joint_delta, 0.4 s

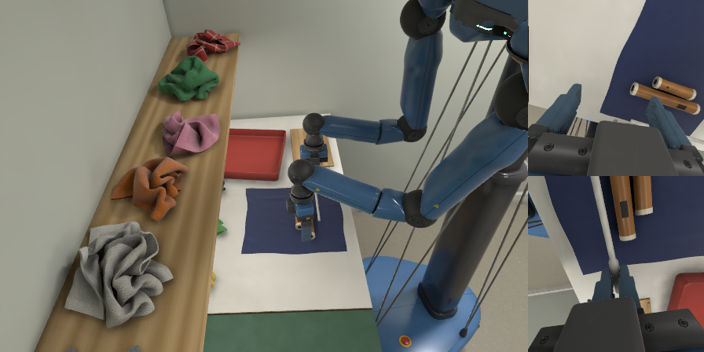R joints 12 -11 113 0 -102 -92, 359 -274 879, 0 0 -100, 99 -16 0, 12. L joints -32 15 88 0 -103 32, 461 -18 911, 0 0 -100, 0 -100 0, 94. Torso joints 773. Base. Camera 630 750 1855, -6 -73 -68, -98 16 -8

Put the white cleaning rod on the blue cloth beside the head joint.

R500500510500489500496 L500500511500489500500 T457
